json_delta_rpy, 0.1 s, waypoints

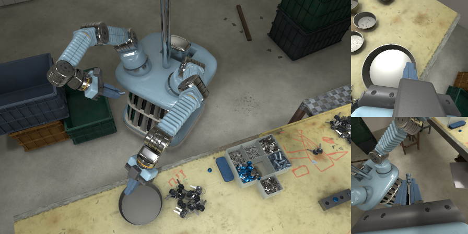R 472 85 105, -48 57 -67, 76 65 0, 11. L 748 339 53, 65 -14 -75, -21 -98 0, 0. Camera 942 622 1028, -46 -26 -85, -51 86 1

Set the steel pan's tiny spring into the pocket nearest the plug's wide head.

{"right": {"position": {"x": -1.0, "y": 0.3, "z": 0.1}, "rotation": {"roll": 0.0, "pitch": -0.3, "yaw": -0.5}, "grip": 0.09}, "left": {"position": {"x": 0.3, "y": -1.1, "z": -1.1}, "rotation": {"roll": -0.1, "pitch": 0.2, "yaw": -11.0}}}
